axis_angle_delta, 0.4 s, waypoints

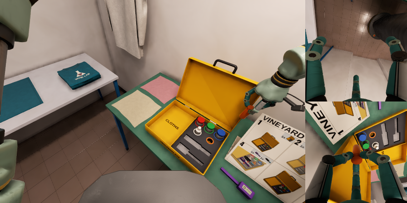R 459 -426 299, 9 1 -100, 15 99 2, 22, tips 0 -17 146, 17 9 146, -18 10 146. L 327 452 597, 0 0 -100, 0 -100 0, 142, tips 0 82 147, 71 -41 147, -71 -41 147. Base. Head 0 46. Camera 107 -1 707, 69 0 -72, 0 -100 0

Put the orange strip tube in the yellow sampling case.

right position: -1.9 9.6 -14.3; rotation: -0.03 0.71 -0.70 7.3; gripper: 0.7; thumb: 0.0 0.8 -0.4; index: -1.1 -0.6 -0.6; middle: 1.2 -0.7 -0.6
left position: 0.0 0.0 0.0; rotation: -0.53 -0.84 -0.08 0.1
base: 0.0 0.0 0.0
head: 0.1 -0.1
